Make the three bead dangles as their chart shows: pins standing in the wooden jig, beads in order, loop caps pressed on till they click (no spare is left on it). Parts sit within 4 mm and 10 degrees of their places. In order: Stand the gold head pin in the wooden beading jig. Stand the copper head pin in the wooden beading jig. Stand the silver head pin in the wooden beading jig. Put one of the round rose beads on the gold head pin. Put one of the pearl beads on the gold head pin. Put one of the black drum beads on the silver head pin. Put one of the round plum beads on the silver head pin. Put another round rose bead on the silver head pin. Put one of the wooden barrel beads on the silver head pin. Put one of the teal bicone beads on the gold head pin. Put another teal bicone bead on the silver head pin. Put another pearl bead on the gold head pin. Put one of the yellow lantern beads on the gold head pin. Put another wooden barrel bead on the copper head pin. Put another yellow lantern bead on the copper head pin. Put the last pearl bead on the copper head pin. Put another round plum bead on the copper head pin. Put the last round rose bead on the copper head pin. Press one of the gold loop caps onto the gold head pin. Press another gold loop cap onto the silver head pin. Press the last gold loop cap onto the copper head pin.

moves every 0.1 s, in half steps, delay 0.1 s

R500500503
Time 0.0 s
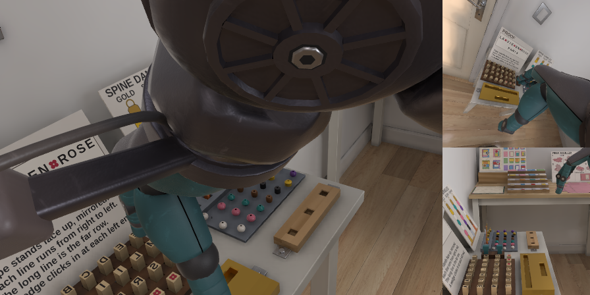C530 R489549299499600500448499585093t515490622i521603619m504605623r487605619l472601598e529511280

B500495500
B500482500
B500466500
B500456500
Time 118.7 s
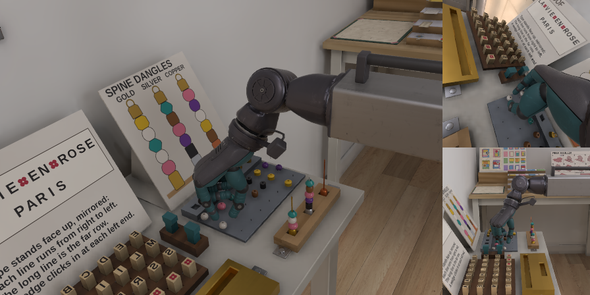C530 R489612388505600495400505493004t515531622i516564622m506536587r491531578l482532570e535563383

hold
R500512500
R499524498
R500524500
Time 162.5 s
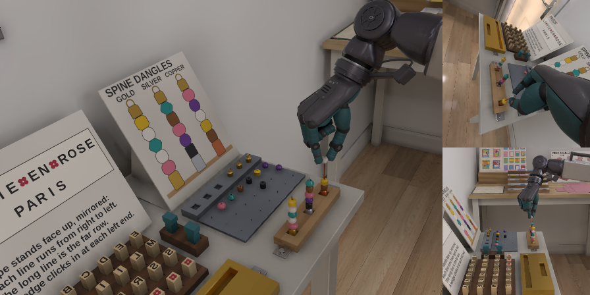C530 R536598404505600497404504472000t515539622i516562622m507533571r492529565l483531557e575551398

R501538502
R500534503
R501522502
hold
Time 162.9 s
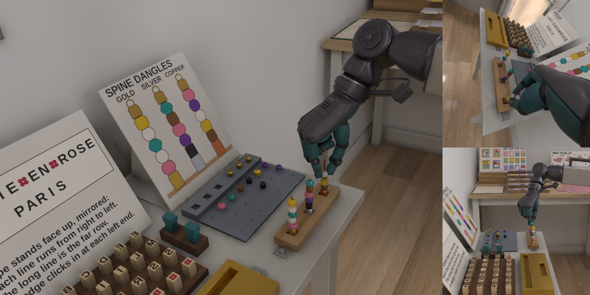C530 R536606404505600497404504472000t515539622i516562622m507533571r492529565l483531557e575557398

hold
hold
Rt501504499i501496499
R501502502t500499500i500499500r500500501
Ri500501500r500500501
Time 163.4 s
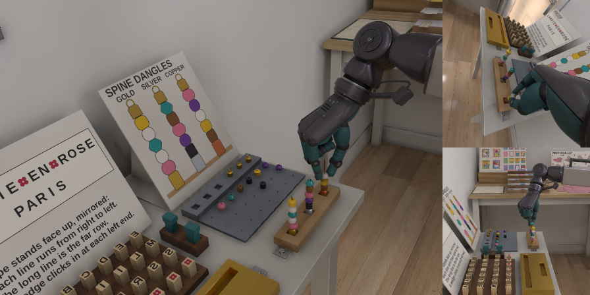C530 R536606403505600497404504472000t515539622i516563622m507533571r492529565l483531557e576558398

Rr500500499
Rt500499500i500501500r500500499
R500498503i500501500
R500492503t500495499i500505500m500500501r500500501
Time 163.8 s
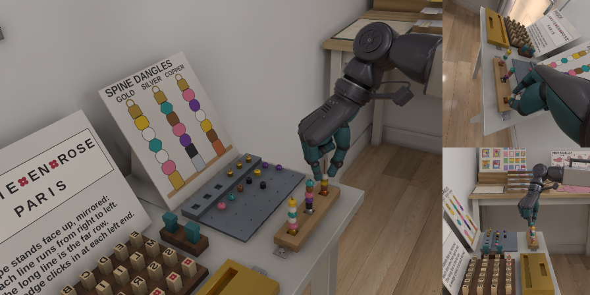C530 R536606404505600497404504472000t515537622i516564622m507533571r493529565l483531557e576558398

R501484502t500490500i499509501m500501508r499501506l499501504
R501466502t500489500i499509501m500502507r499501507l500500508
R501448502m500501505r499501506l500501510
R501446502i500501500m500500506l500500507
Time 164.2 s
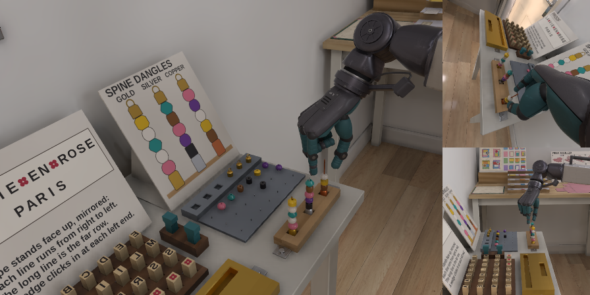C530 R536600404505600498404504472012t515527622i515573623m507534578r492530572l482531564e576552398

R501452502m499501506r500501503l500501505
R501472502500500500500i500498500m499501505r500501503l500501504
Ri500498500m500501503
Ri500497500m500501503r500500502
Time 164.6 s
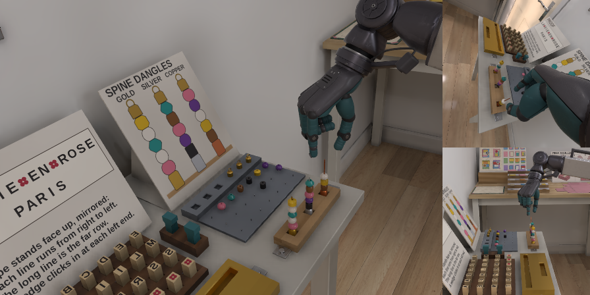C530 R536593404505600498404504472013t515525622i515572623m506535584r492532577l482532569e576547398

Rm500501502
Rm500501502l500500501
Rm500501501
R492502513t500503500i500496500
R479504533500502500500t500504499i500493499
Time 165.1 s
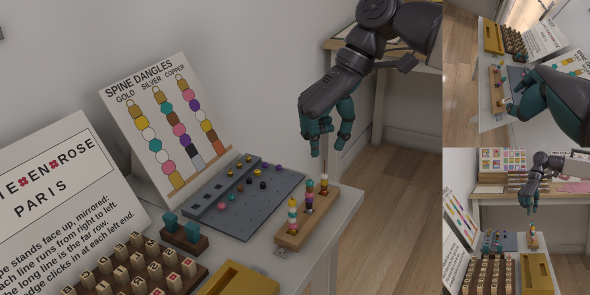C530 R536593404505600498404504472012t515526622i515569623m506536587r492531578l482532570e575547399

R467514552500504500500t501512497i501486498m500499497r500499497l501500498
R458526564500504500500t500502500i500499500m500501500r499500500l501500501
R454536569499506498500t500504499i500498499m500500499r500500499l501500500
R456546568499506498500t499496502i499506501m500501502r500500501l500501502
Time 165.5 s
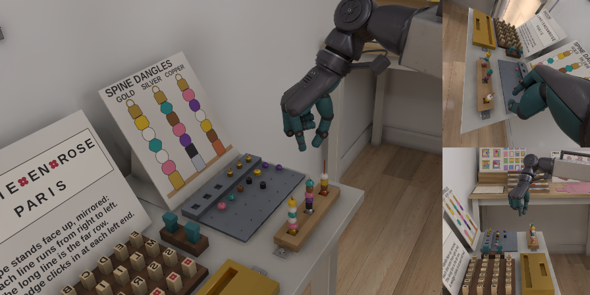C530 R528597414505600497403504475001t515532621i516561622m506536586r491531578l482532570e569549407

R459550565500506500500m500500501
R464548559500506500500t500497501
R472544546
R483542528
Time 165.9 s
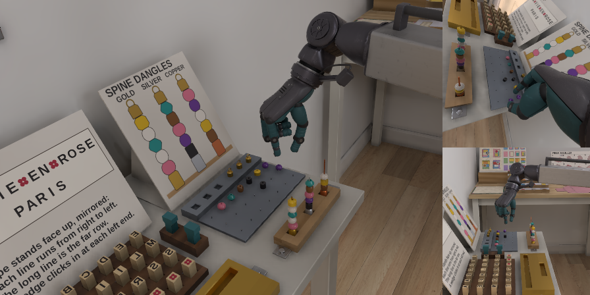C530 R520607427506600496402505479006t515530622i515566623m506536587r492531578l482533571e560557419

R494528512
R501514504
hold
hold
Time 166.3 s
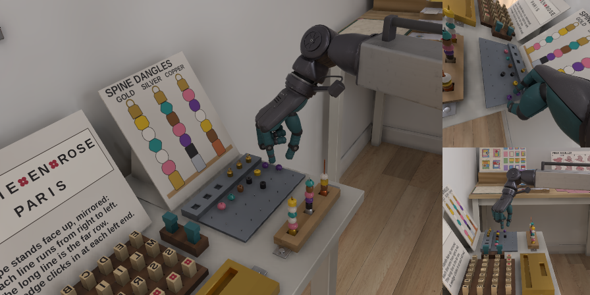C530 R518612429506600496402505479007t515529622i515566623m506536587r492531579l482533571e558563422

hold
R499512498
R496524498
R497524500
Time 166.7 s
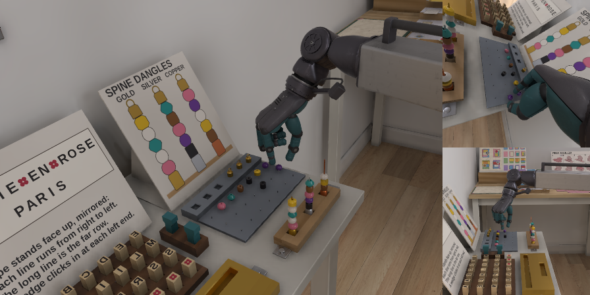C530 R518615429506600496402505479007t515529622i515566623m506536587r492531579l482533571e558565422

R500516500
hold
R501502502
R501500502
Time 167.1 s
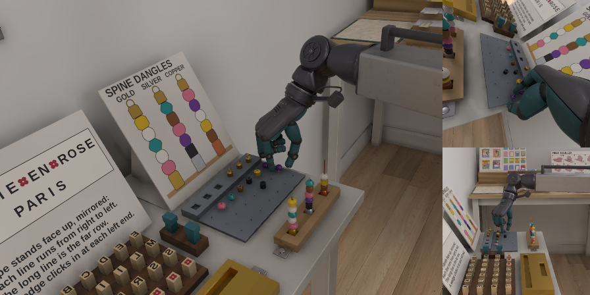C530 R518617429506600496402505479007t515529622i515566623m506536587r492531579l482533571e557567422

hold
hold
R501500502
hold
R501502502
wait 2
Rt500504500i501496500
Rt500506500i501495499
hold
Rt500505500
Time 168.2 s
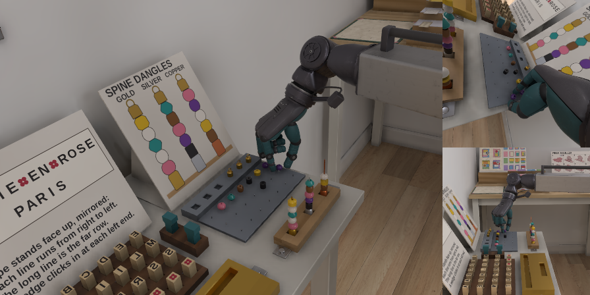C530 R518617429506600496402505479001t515533622i516563622m506536587r492531579l482533571e557567422

R501500502t500504500i499502500
Rt500499500i499503501
hold
hold
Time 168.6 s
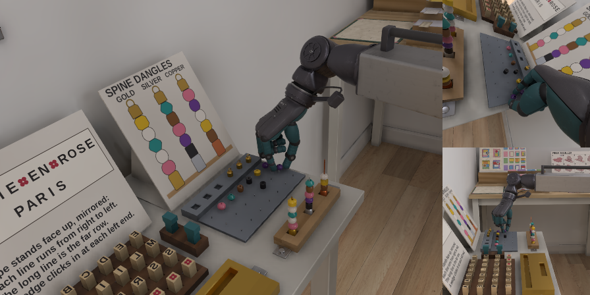C530 R518617429506600496402505479000t515535622i516563622m506536587r492531579l482533571e558567422

Ri500499500
Ri500496500
hold
Ri501495499
Ri501495499
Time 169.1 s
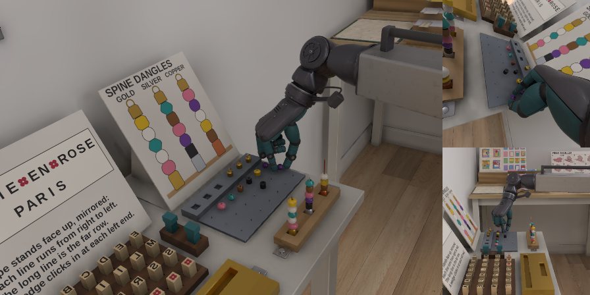C530 R518617429506600496402505479000t515534622i516560622m506536587r492531579l482533571e557567422

Ri500499500
Rt501506498i500498499m500500499r500500498l501500499
Rt501511496i501494498m500498496r500499496l501499496
Rt501510497l502499496
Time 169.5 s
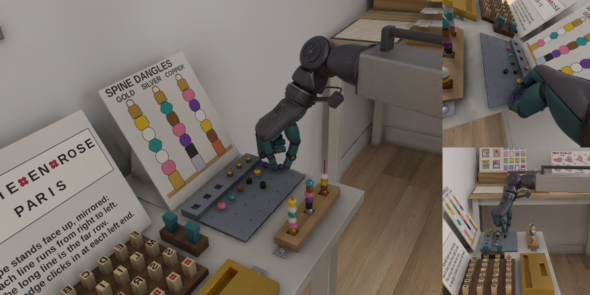C530 R518617429506600496402505479000t515534622i516559622m506536586r492531578l482532570e557567422

Ri501493498m500498496r500499496l502499496
Rt501507498m500498496r500499496l502500496
Rm500498496r500499496l501499496
Rm500499496r500499496l501499496
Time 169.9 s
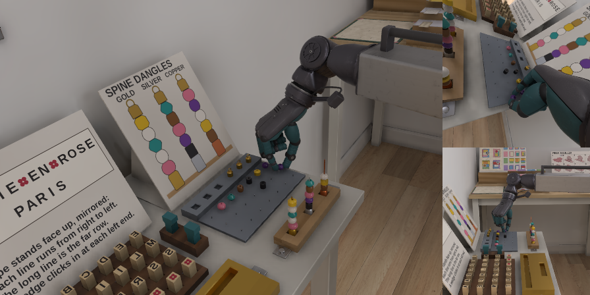C530 R518617429506600496402505479000t515535622i516559621m506533580r492530573l483531564e557567422

R501498502m500499496r500499496l501499496
R501492502m500499496r500499496
R502480499m500499496r500499496l500500498
R503466498
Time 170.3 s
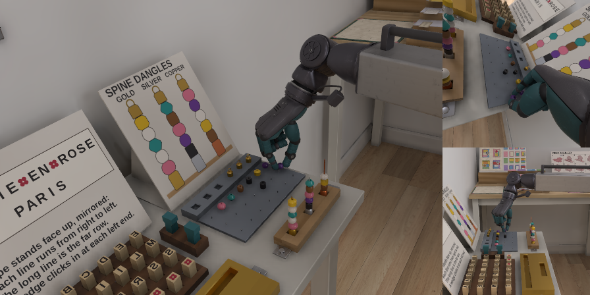C530 R518615429506600496402505479000t515535622i516559621m507532576r492528569l484530559e558565422

R512454489m500500497r500500497l500501499
R524446472
R537442455
R544438445m500500498r500500497
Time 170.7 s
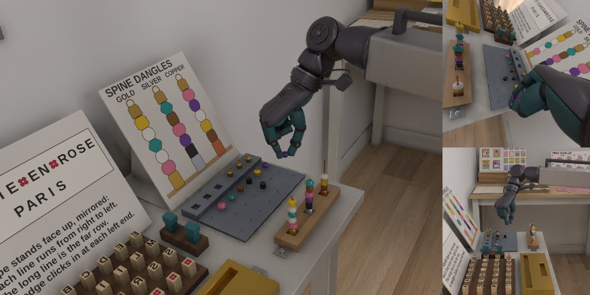C530 R522605423506600497402505479000t515535622i516559621m507532573r492528567l483531558e562556416

R549440439
R551448437
R549466441
R540486453
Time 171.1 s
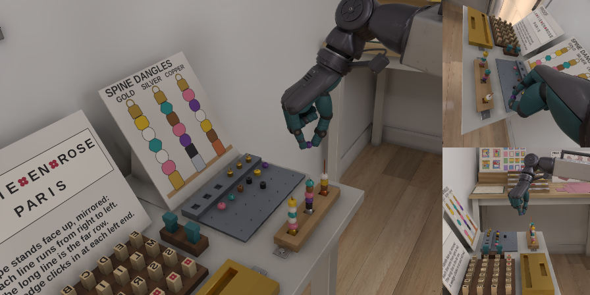C530 R532594410506600497402505479000t515535622i516559621m507532572r492528565l483531558e572548403

R526498471
R512500489
hold
hold
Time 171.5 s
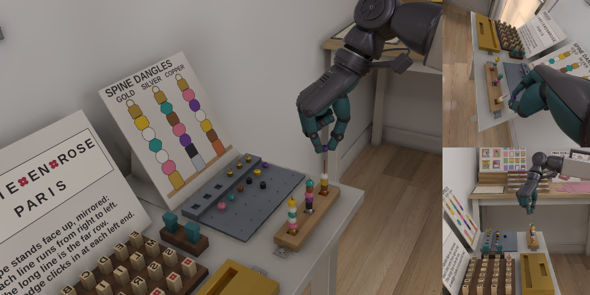C530 R536594406506600496402505479000t515535622i516559621m507532572r492528565l483531558e575547399

hold
hold
R501502494
R503504488
R502504483503500500500
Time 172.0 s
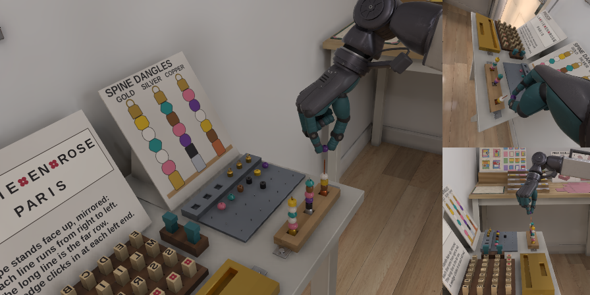C530 R536594405506600496402505479000t515535622i516559621m507532572r492528565l483531558e575548398

R502504486
R500506493
R497508500
R495508504
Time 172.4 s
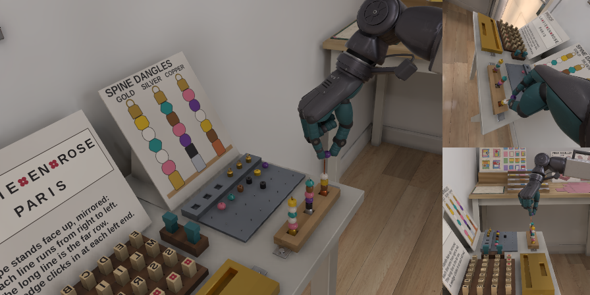C530 R536595403506600498402505479000t515535622i516559621m507532572r492528565l483531558e576549396

R496508505
R500510503
R501514502
R503520500
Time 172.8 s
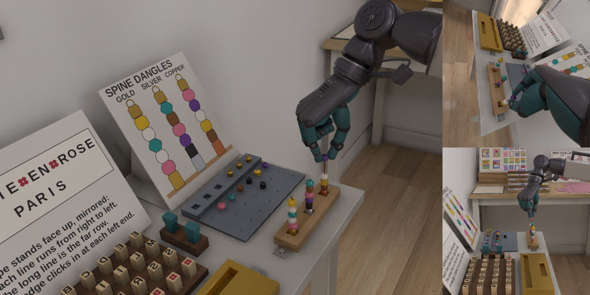C530 R535597403506600498402505479000t515535622i516559621m507532572r492528565l483531558e575550396

R501524502
R501524502
R501520502
R501512502
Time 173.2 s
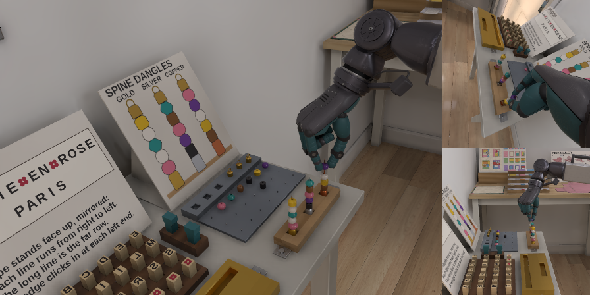C530 R535602403506600497402505479000t515535622i516559621m507532572r492528565l483531558e575555396

hold
hold
R501502502t501505498i501495499
Rt500502500i500498500r500500499
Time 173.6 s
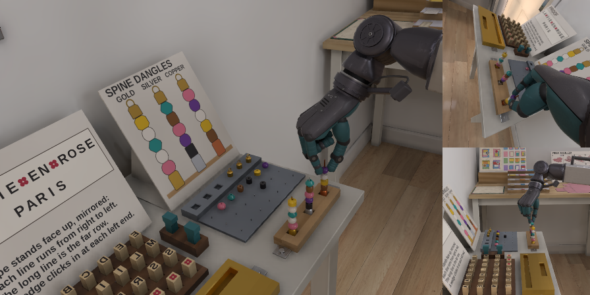C530 R535603403506600498402505479000t515535622i516559621m507532572r492528565l483531558e575555396

Rt500499500i500501500r500500501l500500501
Rr499500500l500500499
Rt500499500i500501500r500500499l501500500
R501498502t500499500i500501500r500500499l501500500
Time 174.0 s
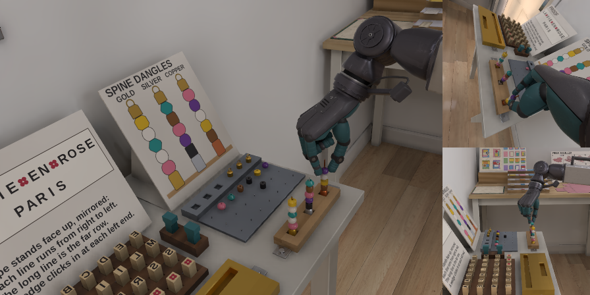C530 R535603403506600498402505479000t515534622i516560622m507532572r492528566l483531557e575555396

R501494502t500497500i500503500
R501488502t500496500i500503500
R501474502t500494500i499507501m500501507r500500503l499500502
R500462503t500494500i499507501m500501506l499500509
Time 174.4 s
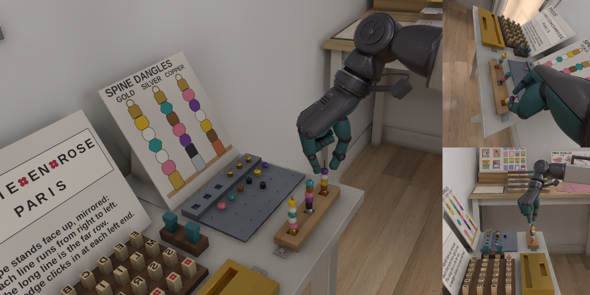C530 R535601403506600498402505479003t515530622i516564622m507532573r492528566l483531558e575553396

R500458503i499506501m500500508r499502507l499500506
R501462502m500503509r499502506l500500507
R501476502r499501505l501500505
Rr500501503
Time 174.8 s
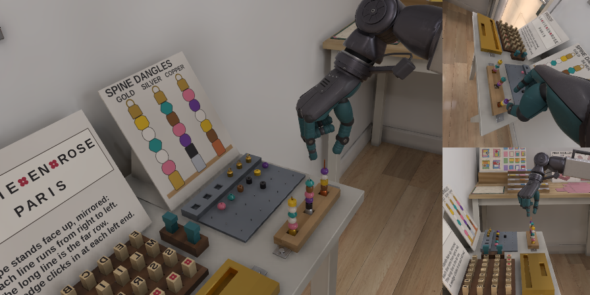C530 R535593403506600498402505479012t515526622i515570623m507535584r491530574l482531566e575547396

Rm499501503r500501503l500501502
Rr500501502l500501502
R497500502t501502500m500501501l500502503
R474502502500498500500t500504500i500496500
R447506499500496500500l500501502
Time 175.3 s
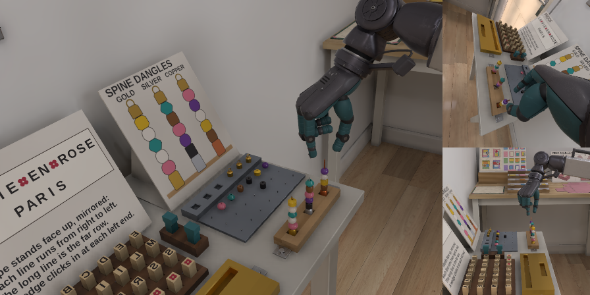C530 R535593403506600498402505479012t515526622i515570623m506536586r492531578l482532569e573547396

R422516498500494500500t500501500i500498500
R409524498498492501500t501507498i501494499m500499499r500500499l501500500
R404530499498490501500t500501500i500499500m500500501r499500500l500500501
R404536499498490501500t500504499i500495499m500499500r500500499l501500500
